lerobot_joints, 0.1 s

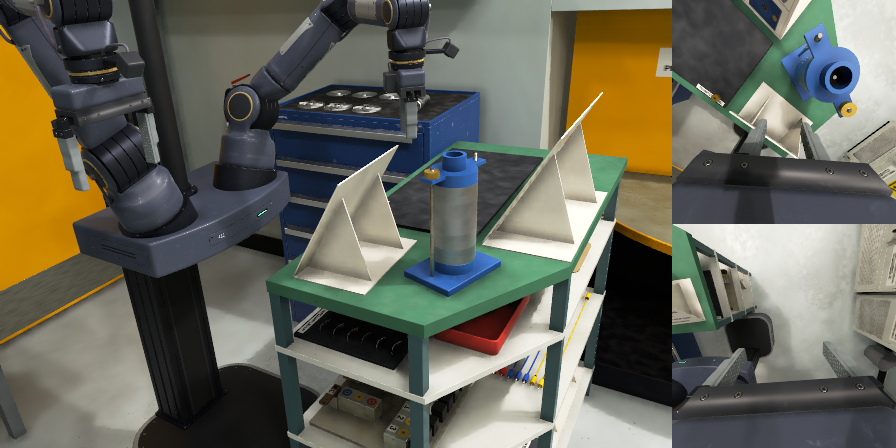R joints 11 -3 -5 90 -19 87 -16, 343 -401 1217, 0 0 -100, 0 -100 0, 110. L joints 11 40 48 74 -46 90 -105, 525 139 1144, 0 0 -100, 60 -80 0, 48. Torso joints 588. Base. Camera 1024 -864 1453, -52 75 -42, 84 54 -7
{"right_j1.pos": 11.4, "right_j2.pos": -3.1, "right_j3.pos": -5.0, "right_j4.pos": 90.3, "right_j5.pos": -19.4, "right_j6.pos": 87.1, "right_j7.pos": -16.2, "right_grip.pos": 100, "left_j1.pos": 11.1, "left_j2.pos": 40.3, "left_j3.pos": 48.0, "left_j4.pos": 73.9, "left_j5.pos": -45.6, "left_j6.pos": 90.0, "left_j7.pos": -105.4, "left_grip.pos": 44, "t1.pos": 587.8, "forward.pos": 0.0, "left.pos": 0.0, "turn_left.pos": 0.0}

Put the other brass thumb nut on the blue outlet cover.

{"right_j1.pos": 11.3, "right_j2.pos": -3.1, "right_j3.pos": -4.9, "right_j4.pos": 90.3, "right_j5.pos": -19.5, "right_j6.pos": 87.1, "right_j7.pos": -16.2, "right_grip.pos": 100, "left_j1.pos": 14.4, "left_j2.pos": 34.3, "left_j3.pos": 46.0, "left_j4.pos": 80.2, "left_j5.pos": -41.4, "left_j6.pos": 87.1, "left_j7.pos": -91.0, "left_grip.pos": 44, "t1.pos": 587.7, "forward.pos": 0.0, "left.pos": 0.0, "turn_left.pos": 0.0}
